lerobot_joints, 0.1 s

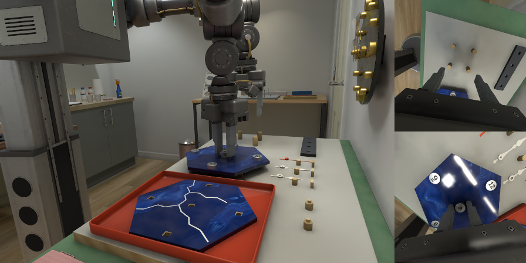R joints 93 9 -125 102 -55 -4 -47, 462 -106 58, 0 0 -100, 74 -67 0, 29. L joints 95 9 -113 91 -67 4 65, 521 87 119, 0 0 -100, 96 -29 0, 70. Torso joints 839. Base. Camera 489 -671 234, -15 96 -22, 99 15 -5
{"right_j1.pos": 93.2, "right_j2.pos": 9.2, "right_j3.pos": -125.4, "right_j4.pos": 102.2, "right_j5.pos": -55.3, "right_j6.pos": -3.8, "right_j7.pos": -47.1, "right_grip.pos": 27, "left_j1.pos": 94.6, "left_j2.pos": 9.2, "left_j3.pos": -113.4, "left_j4.pos": 91.3, "left_j5.pos": -67.3, "left_j6.pos": 3.7, "left_j7.pos": 65.0, "left_grip.pos": 64, "t1.pos": 839.1, "forward.pos": 0.0, "left.pos": 0.0, "turn_left.pos": 0.0}

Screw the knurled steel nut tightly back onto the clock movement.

{"right_j1.pos": 93.7, "right_j2.pos": 9.0, "right_j3.pos": -125.9, "right_j4.pos": 102.4, "right_j5.pos": -54.8, "right_j6.pos": -3.5, "right_j7.pos": -79.3, "right_grip.pos": 27, "left_j1.pos": 94.6, "left_j2.pos": 9.2, "left_j3.pos": -113.3, "left_j4.pos": 91.4, "left_j5.pos": -67.3, "left_j6.pos": 3.8, "left_j7.pos": 65.1, "left_grip.pos": 64, "t1.pos": 838.4, "forward.pos": -0.1, "left.pos": 0.0, "turn_left.pos": 0.0}
